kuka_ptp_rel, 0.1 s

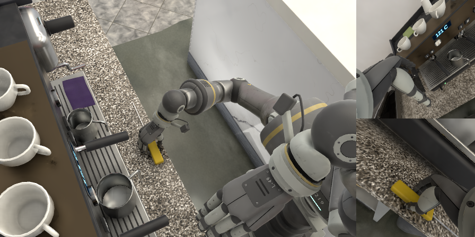R joints -13 49 33 125 64 -80 8, 410 -393 14, -1 14 -99, 100 8 0, 25, tips 15 18 104, 19 57 105, 4 56 105, -10 55 102, -23 53 91. L joints 156 8 -91 69 -69 101 -118, 429 -51 527, 0 0 -100, -100 0 0, 81, tips 13 10 103, 18 -89 104, 3 -89 105, -11 -90 102, -24 -88 86. Torso joints 292. Camera 574 4 986, -26 -42 -87, -89 45 6

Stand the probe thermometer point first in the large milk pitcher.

R: PTP_REL {A1 0.43, A2 0.66, A3 0.53, A4 0.29, A5 0.73, A6 -0.80, A7 0.61}
R: GRIP(10.3)
R: SET_thumb({thumb_x 0.0, thumb_y -2.8, thumb_z 3.0})
R: SET_index({index_x -0.8, index_y 1.4, index_z 0.1})
